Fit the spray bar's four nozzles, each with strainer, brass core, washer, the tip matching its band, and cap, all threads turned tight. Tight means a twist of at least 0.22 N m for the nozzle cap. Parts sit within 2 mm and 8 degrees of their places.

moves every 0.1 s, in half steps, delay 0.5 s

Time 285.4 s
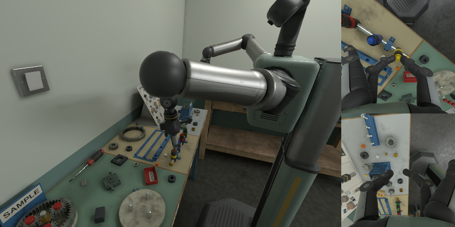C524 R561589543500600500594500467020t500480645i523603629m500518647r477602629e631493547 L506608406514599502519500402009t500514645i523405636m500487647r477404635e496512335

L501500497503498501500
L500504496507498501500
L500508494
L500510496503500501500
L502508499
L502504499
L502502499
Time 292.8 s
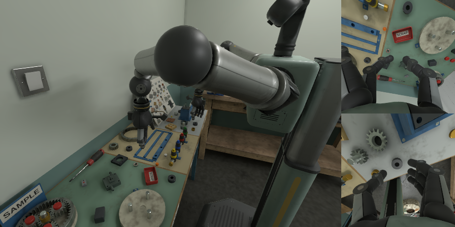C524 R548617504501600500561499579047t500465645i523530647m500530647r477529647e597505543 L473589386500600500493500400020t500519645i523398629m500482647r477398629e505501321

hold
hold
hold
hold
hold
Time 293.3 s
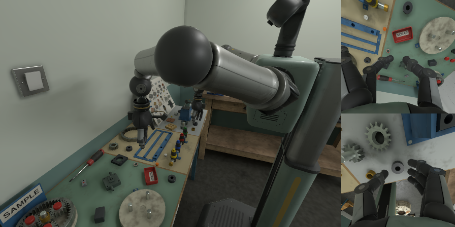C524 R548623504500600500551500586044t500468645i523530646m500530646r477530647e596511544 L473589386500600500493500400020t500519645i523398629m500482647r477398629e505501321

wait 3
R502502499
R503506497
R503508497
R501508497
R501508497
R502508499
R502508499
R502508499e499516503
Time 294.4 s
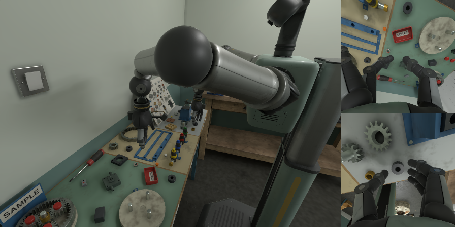C524 R548623503500600500550500586044t500468645i523530646m500530646r477530647e595512543 L473589386500600500493500400020t500519645i523398629m500482647r477398629e505501321

R502508499e502522506
R502508499e502522506
R503508501e502516504
hold
R502502499
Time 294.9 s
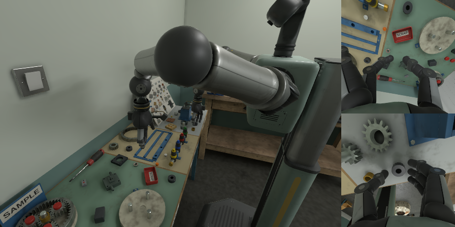C524 R548626503500600500550500586044t500468645i523530646m500530646r477530647e594513543 L473589386500600500493500400020t500519645i523398629m500482647r477398629e505501321

R502502499
hold
R503498501
hold
hold
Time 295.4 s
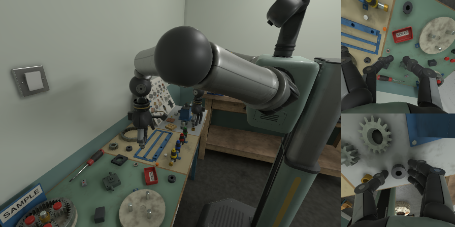C524 R548628503500600500550500586044t500468645i523530646m500530646r477530647e595518544 L473589386500600500493500400020t500519645i523398629m500482647r477398629e505501321

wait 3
Rt500503500i500498500m500498500r500497500
Rt500506500i500494500m500494500r500494500
Rt500510500i500491500m500491500r500490500
Rt500505500i500496500m500495500r500495500
Rt500505500i500496500m500495500r500495500
Rt500501500i500501500m500499500r500499500
Rt500504499i500499500m500497500r500498500
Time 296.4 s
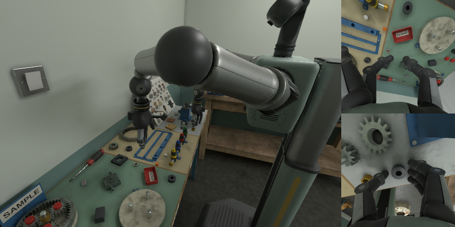C524 R548628503500600500550500586042t500469645i523529646m500529646r477529647e595518544 L473589386500600500493500400020t500519645i523398629m500482647r477398629e505501321

Rt500507498i500497500m500496499r500497499
R502500499t500509497i500496499m500495498
Rr500497499
Rt500508498i500497499m500492498r500497499
Rt500506498
hold
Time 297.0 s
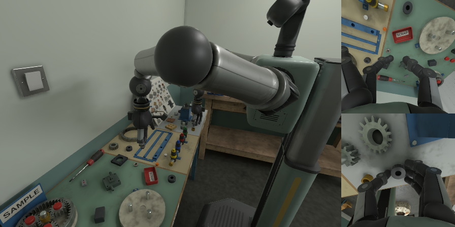C524 R548628503500600500550500586031t500475645i523523646m500524647r477521647e595518544 L473589386500600500493500400020t500519645i523398629m500482647r477398629e505501321

Rm500490498
hold
R503496501
R503488501
R501472497
R497450488
R490438472
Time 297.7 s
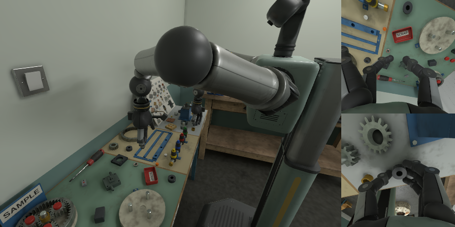C524 R548628503500600500550500586029t500479644i523518645m500525647r477517645e595518544 L473589386500600500493500400020t500519645i523398629m500482647r477398629e505501321

R479432444500498500500
R470440422500492500500
R464454407500484500500e428468446
R459468402500478500500
R459476400500476500500
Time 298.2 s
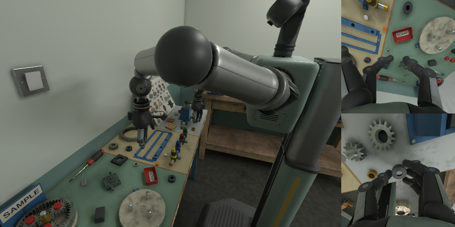C524 R547621501500600500550500586029t500479644i523518645m500525647r477517645e595514544 L473589386500600500493500400020t500519645i523398629m500482647r477398629e505501321

R459482396500476500500
R460486398500476500500
R461486399498476501500
R462486403498476501500e446490416
R465490411500478500500
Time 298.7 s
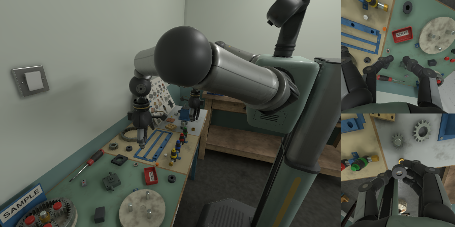C524 R537608478500600500539500592029t500479644i523518645m500525647r477517645e581506532 L473589386500600500493500400020t500519645i523398629m500482647r477398629e505501321

R471498425500482500500
R479504444498486501500
R489512468498490501500
R497514488
R501508497499498503500
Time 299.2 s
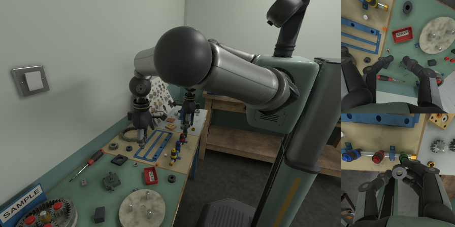C524 R526604450500600500517500599029t500479644i523518645m500525647r477517645e562503510 L473589386500600500493500400020t500519645i523398629m500482647r477398629e505501321

R503500501
hold
hold
hold
hold
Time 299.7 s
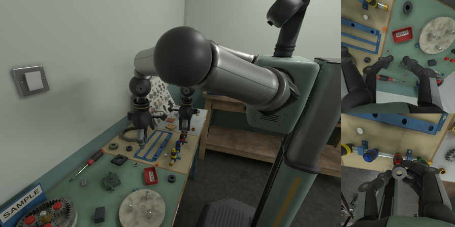C524 R521606439501600500507500600029t500479644i523518645m500525647r477517645e555505498 L473589386500600500493500400020t500519645i523398629m500482647r477398629e505501322

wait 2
R500498500t500505499m500489497
R496500500
R492502501
R492504501
R494504500
R496504502
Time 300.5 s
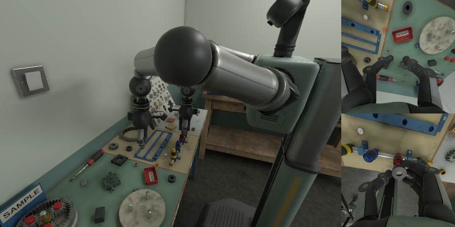C524 R521606440500600500507500600029t500479644i523518645m500525647r477517645e555505498 L473589386500600500493500400020t500519645i523398629m500482647r477398629e505501322

R500506500
R502508499
R503508501
R503508501
R503508501
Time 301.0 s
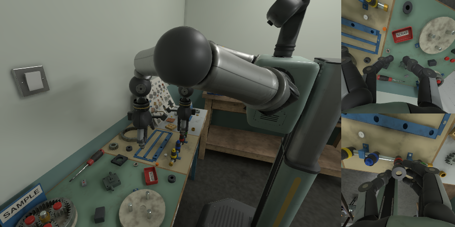C524 R519607439500600500507500600029t500478645i523518645m500524647r477517645e555505497 L473589386500600500493500400020t500519645i523398629m500482647r477398629e505501322

R503508501
R503508501
R503506501
R503504501
R504502498
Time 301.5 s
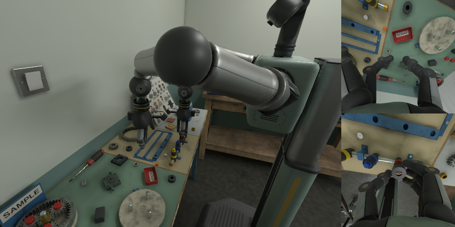C524 R518610439500600500507500600029t500478645i523518645m500524647r477517645e554507497 L473589386500600500493500400020t500519645i523398629m500482647r477398629e505501322

R504502498
R503504501
R503506501
R503498501
hold
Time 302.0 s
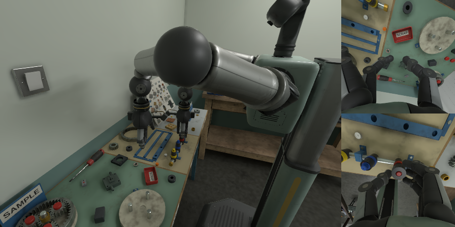C524 R518612440500600500507500600029t500477645i523518645m500524647r477517645e554508496 L473589386500600500493500400020t500519645i523398629m500482647r477398629e505501322

hold
hold
hold
hold
R502500499500514500500
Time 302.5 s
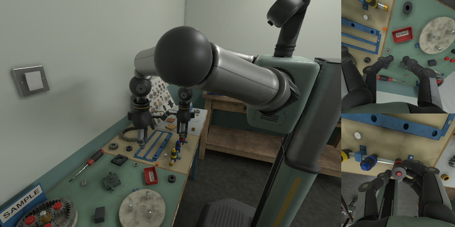C524 R518612440500600500507500600029t500477645i523518645m500524647r477517645e554508496 L473589386500600500493500400020t500519645i523398629m500482647r477398629e505501322

R502500499500530500500t500510498i500497500m500489497r500498500
R502500499500552500500t500511497m500488497r500497500
R502500499500570500500e497518503
R501500502500588500500i500498500m500487497r500498500e498502496
R501500502501596502500t500508498i500499500m500488497
R501500502501600502500t500506498i500501500m500489497r500501500e499500498
R500500504499602503500t500505498m500490497
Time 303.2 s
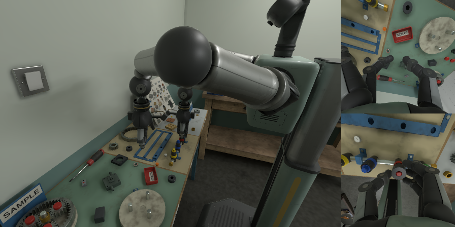C524 R518612440500600500518500598028t500478645i523518645m500524647r477517645e554509496 L473589386500600500493500400020t500519645i523398629m500482647r477398629e505501322

R502500504499604503500t500504499i500502501m500491498r500502501e500500500
R502500504498604501500i500502500e500498500
R502500504500604500500t500505499m500489498r500501500e499506503
R502500506501604502500m500490498e500502500
R502500506501604502500e500500500
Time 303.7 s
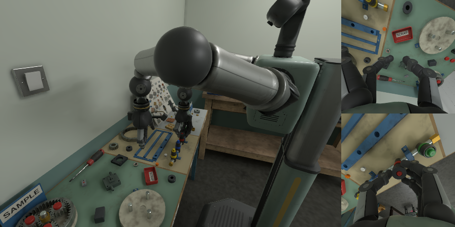C524 R518612440500600500584499555028t500479645i523515645m500525647r477514645e553511497 L473589386500600500493500400020t500519645i523398629m500482647r477398629e505502322

R502500506499602503500e501498502
R502500506499604503500e501502502
R504500505501602502500e500500500
R504500505500604500500e499502498
R504500505500604500500e500500500
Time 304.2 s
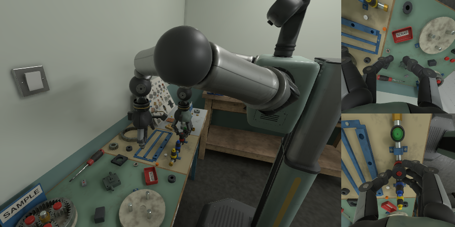C524 R518612440500600500592500461029t500478645i523517645m500525647r477516646e554511497 L473589386500600500493500400020t500519645i523398629m500482647r477398629e505501322

R506500504501602502500e500500500
R506500504501604502500e499508503
R505500502501604502500e498500496
R505500502500602500500e498500496
R505500502500602500500e499498498
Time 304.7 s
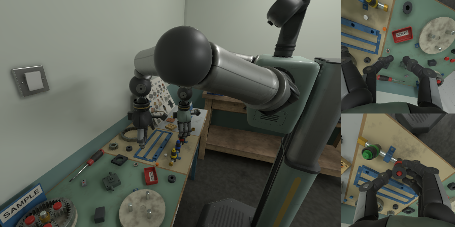C524 R518612441500600500520500402029t500478645i523518645m500525647r477516645e554511498 L473589386500600500493500400020t500519645i523398629m500482647r477398629e505501322

R505500502501598502500e498502496
R507500501501586502500
R504500500500568500500
R505500502500538500500
R505500502500512500500
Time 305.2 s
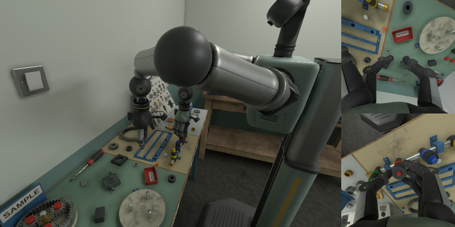C524 R519612441500600500430500428029t500478645i523518645m500525647r477516645e554511498 L473589386500600500493500400020t500519645i523398629m500482647r477398629e505501322

R505500502500502500500
hold
Rt500503499m500493498
R503500503500498500500t500501500m500498500
R503500503500496500500t500499500m500501500
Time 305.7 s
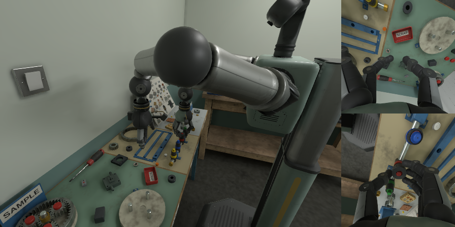C524 R519612440500600500401500489029t500478645i523518645m500525647r477516645e554513499 L473589386500600500493500400020t500519645i523398629m500482647r477398629e505501322

R503500503500494500500i500501500r500501500
R503500501500488500500t500499500i500502500r500502500
R503500501500474500500t500498500m500501500
R503498501500458500500t500496500i500504500m500503500r500504500
R503498501500430500500t500493500i500508501m500506500r500509501e500480489
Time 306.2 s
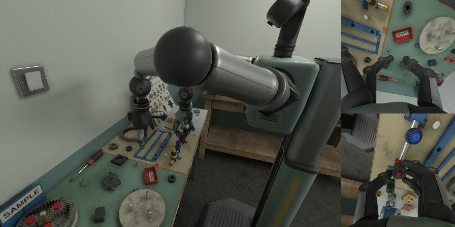C524 R519612440500600500401500490030t500478645i523518645m500526647r477516645e554514499 L473589386500600500493500400020t500519645i523398629m500482647r477398629e505501322

R502500499502406499500t500493500i500509501r500510501
R500502500502394499500m500503500r500509501e499472483
R499500503499392498500m500500499
R501500502499392498500m500498499e502472484
R501500502500392500500i500501500m500497499
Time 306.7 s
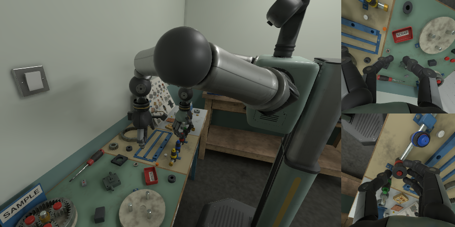C524 R519613441500600500406500465035t500476645i523520645m500529647r477519645e554513499 L473589386500600500493500400020t500519645i523398629m500482647r477398629e505501322

R503498501500394500500
R503498501500392500500e503470477
R500498500501392497500
R500498500502394499500
R500498500500394500500e503474477
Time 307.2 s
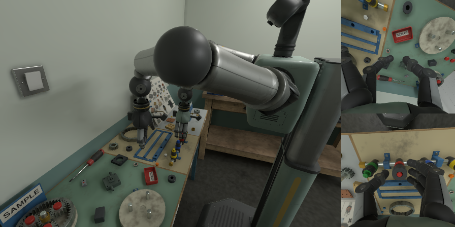C524 R518613441500600500480500402044t500470645i523528646m500531647r477528646e554505495 L473589386500600500493500400020t500519645i523398629m500482647r477398629e505501322

R502500499499392498500
R502498499499394498500e499494487
R501498497500392500500e498506501
R502500499500392500500e497504499
R504500498500392500500e498500496
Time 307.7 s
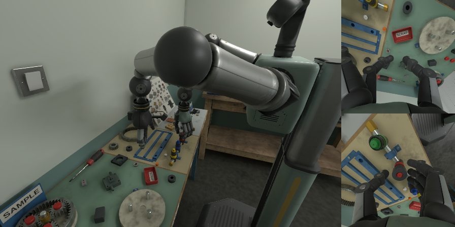C524 R518613441500600500573500431042t500469645i523528646m500530646r477529646e555497489 L473589386500600500493500400020t500519645i523398629m500482647r477398629e505501322

R504498498500394500500e497504499
R504498498500394500500e498502496
R504498500500394500500e498506501
R506498500502392499500e498502496
R504498500502392499500e498502496
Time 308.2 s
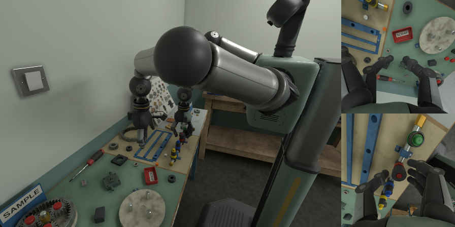C524 R518613440500600500597500526042t500469645i523528646m500530646r477529646e556494486 L473589386500600500493500400020t500519645i523398629m500482647r477398629e505501322

R504498500499392498500e497504499
R504498500499392498500e499500498
R504498500500396500500t500503499i500499500m500499500r500499500e500498494
R505500502500406500500t500506499i500496500m500495500r500495500
R505498502500424500500m500492500
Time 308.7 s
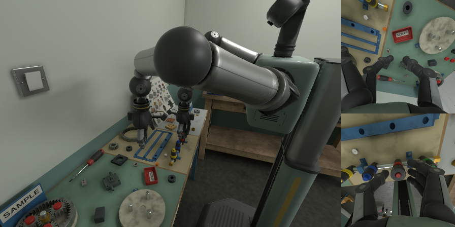C524 R518613440500600500529500596042t500469645i523528646m500530646r477529646e556494486 L473589386500600500493500400020t500519645i523398629m500482647r477398629e505501322

R503498503500446500500t500505500i500496500m500494500r500495500
R503498501500466500500t500504500i500496500m500496500r500495500
R503498501500486500500t500504500i500496500m500501500r500495500
R502498499500504500500t500499500i500496500
R502500499500524500500t500502500i500501500m500499500r500499500
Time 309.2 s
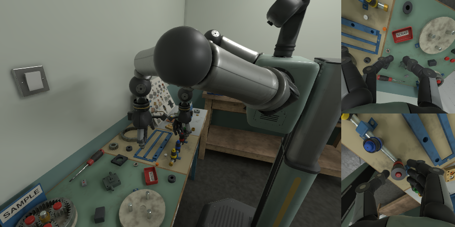C524 R519613440500600500439500580037t500472645i523527646m500527646r477526646e556492485 L473589386500600500493500400020t500519645i523398629m500482647r477398629e505501322

R502500499500542500500t500507498i500499499m500495499r500499499
R503498501500564500500t500512496i500496498m500492498r500496498
R502498499499580503500t500513495m500492498r500495498
R500498500499592503500t500512496i500495499m500491498
R501498502501602502500
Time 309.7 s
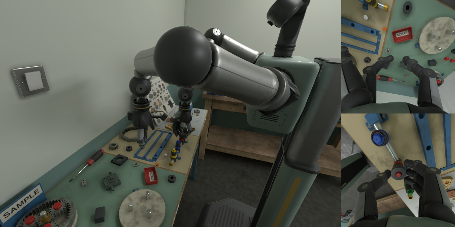C524 R519613440500600500427500568032t500475645i523521646m500525647r477520646e557490483 L473589386500600500493500400020t500519645i523398629m500482647r477398629e505501322

R499498503500606500500m500490498
R499498503500606500500r500499500
R500498504501604502500
R500498504499602503500m500489497e498524516
R502498504499606503500r500499500
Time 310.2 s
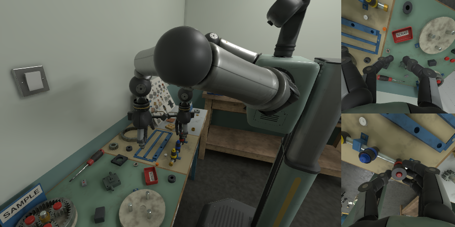C524 R519613439500600500488500599028t500479644i523517644m500525647r477516645e555496488 L473589386500600500493500400020t500519645i523398629m500482647r477398629e505501322

R502498506501606502500i500499500
R502498506500604500500
R502498506500604500500
R504498505501604502500
R504498505501604502500e500506504
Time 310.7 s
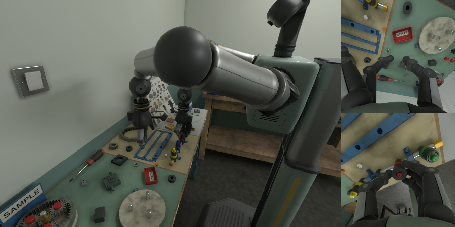C524 R518613439500600499577500564028t500479644i523516644m500525647r477515644e554504494 L473589386500600500493500400020t500519645i523398629m500482647r477398629e505501322

R506498504499604503500e501498502
R506498504501606502500e501498502
R506498504500604500500e499502498
R507498501500602500500e500492496
R507498501501604502500e500498500
